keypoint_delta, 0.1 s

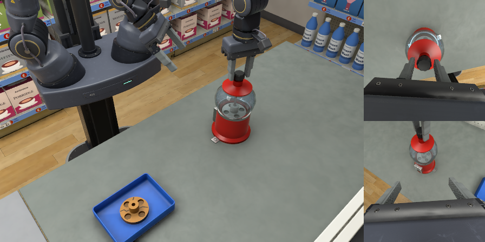R -15 516 811, 63 77 -13, -21 0 -98, 110. L 169 554 772, 0 100 0, -94 0 -34, 43. Base. Camera 1590, 0 70 72, 100 0 0

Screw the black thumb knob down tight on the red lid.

R500500500 L501500499518500474480500529 B500500500
